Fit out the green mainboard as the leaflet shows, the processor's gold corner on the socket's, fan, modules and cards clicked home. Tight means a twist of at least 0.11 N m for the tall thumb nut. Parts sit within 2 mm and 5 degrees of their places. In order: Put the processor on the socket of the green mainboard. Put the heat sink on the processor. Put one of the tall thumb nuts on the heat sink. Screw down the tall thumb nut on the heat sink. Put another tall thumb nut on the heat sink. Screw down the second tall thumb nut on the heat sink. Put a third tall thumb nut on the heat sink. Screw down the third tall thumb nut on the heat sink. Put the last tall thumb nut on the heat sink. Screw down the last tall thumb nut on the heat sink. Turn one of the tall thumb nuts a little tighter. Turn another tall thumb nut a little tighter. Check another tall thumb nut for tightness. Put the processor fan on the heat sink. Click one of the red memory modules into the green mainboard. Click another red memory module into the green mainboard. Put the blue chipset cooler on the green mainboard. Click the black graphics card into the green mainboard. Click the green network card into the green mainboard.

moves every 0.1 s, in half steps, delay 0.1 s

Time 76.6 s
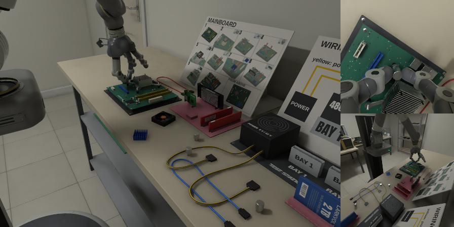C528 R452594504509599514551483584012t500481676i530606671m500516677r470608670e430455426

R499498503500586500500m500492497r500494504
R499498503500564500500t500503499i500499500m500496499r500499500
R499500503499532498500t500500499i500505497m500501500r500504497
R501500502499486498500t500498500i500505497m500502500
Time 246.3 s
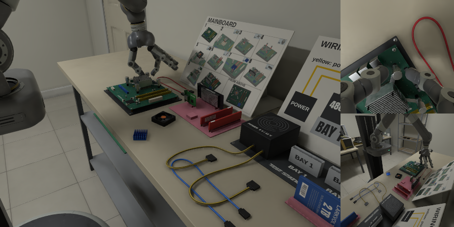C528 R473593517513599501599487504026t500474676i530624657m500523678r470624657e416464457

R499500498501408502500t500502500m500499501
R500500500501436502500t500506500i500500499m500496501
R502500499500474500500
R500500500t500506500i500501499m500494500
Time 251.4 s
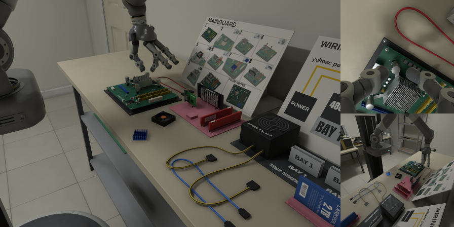C528 R473587518511599495589488455027t500474676i530625657m500524678r470624657e411463459

R480480486500422500500
R475494484500410500500
R475498484500406500500
R475498484500406500500
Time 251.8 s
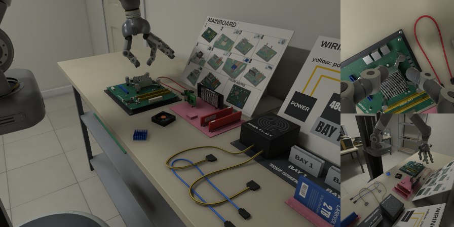C528 R468581514513599501599487510026t500474675i530625657m500524678r470624657e411456448

R477500483498408501500
R477500483499410503500
R478500485501410502500
R478500485501410502500
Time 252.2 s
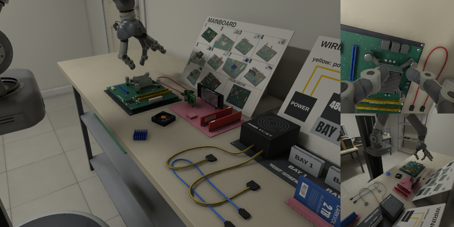C528 R463581511509599509567488573026t500474675i530625657m500524678r470624657e413452439

R478500485500410500500
R478502485500410500500
R478504485499408503500
R478510487499410503500
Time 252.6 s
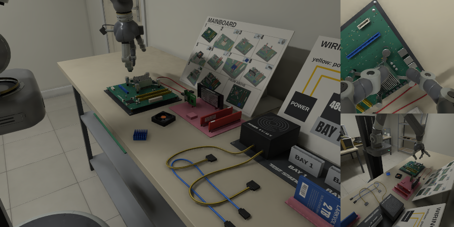C528 R457581508501599513503487599026t500474675i530625657m500524678r470624657e417451432

R481528488498424501500
R486542490500442500500
R492550495501468502500
R499548496t500503500m500495499
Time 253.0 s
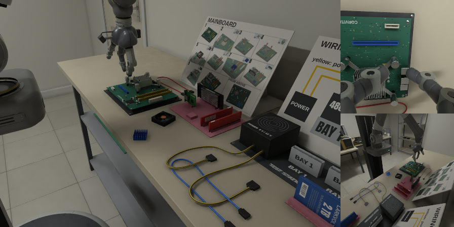C528 R453587505494599510446488583026t500474675i530625657m500524678r470624657e424453431

R500530500500500500500t500504500m500494499
Rm500494500
Rt500504500m500495500
Rt500504500m500496500
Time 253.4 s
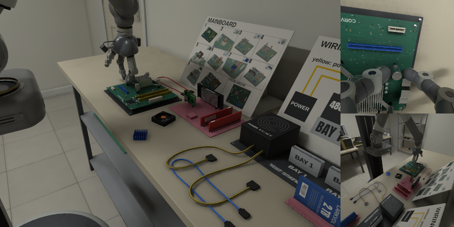C528 R452594505493599510443488581019t500477675i530625657m500519678r470624657e428456433

Rt500504500m500495500
Rt500501500m500495500
Rt500509497i500497503m500485494r500497502
Rt500520491i500493506m500469483r500493506
